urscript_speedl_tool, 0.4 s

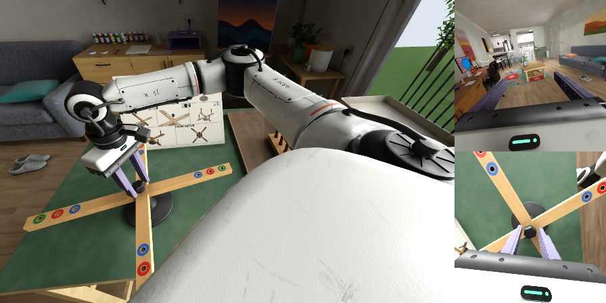R -252 421 298, 0 100 -1, -32 0 -95, 44. L -321 150 -659, -98 7 17, 17 0 99, 128. Base. Head -55 44. Camera 538, 0 69 72, 100 0 0

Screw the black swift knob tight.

speedl(in_tool([0.000, 0.000, 0.000, 0.00, 0.00, 0.01]), a=5) # right
rq_move(254) # right
speedl(in_tool([0.000, 0.000, 0.000, 0.00, 0.00, 0.00]), a=5) # left
rq_move(0) # left
set_base([0.000, 0.000, 0.000])
set_head([0.00, 0.00])
